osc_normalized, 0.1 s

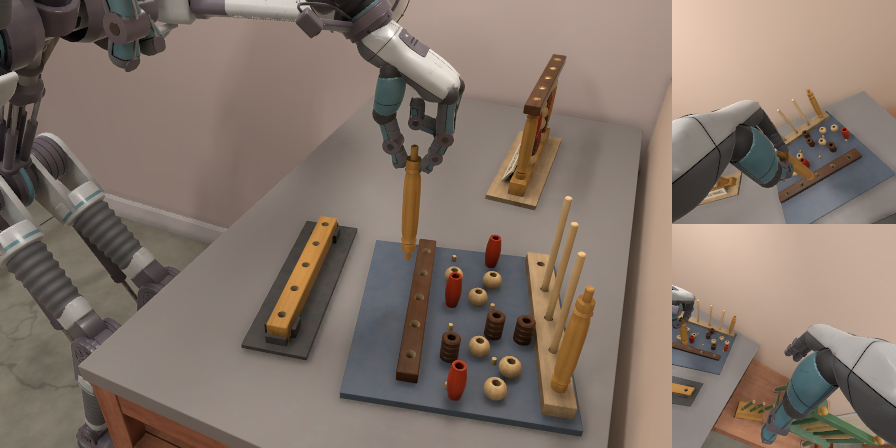R 644 -391 512, 0 0 -100, 100 0 0, 119, tips 21 -14 152, 30 130 154, 6 130 155. L 790 -30 266, 1 -1 -100, -97 -22 -1, 4, tips 21 -40 153, 24 -74 155, 8 -55 79. Base. Camera 1012 -674 627, -38 73 -57, 89 46 0

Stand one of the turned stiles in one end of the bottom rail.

[0.000, 0.000, 0.000, 0.000, 0.000, 0.000, -1.00, 0.000, 0.000, 0.000, 0.000, 0.000, 0.000, 0.000, 0.000, 0.000, -0.110, -0.105, 0.004, 0.000, 0.000, 0.000, 1.00, 0.000, 0.000, 0.000, 0.000, 0.000, 0.000, 0.000, 0.000, 0.000, 0.000, 0.000, 0.000]
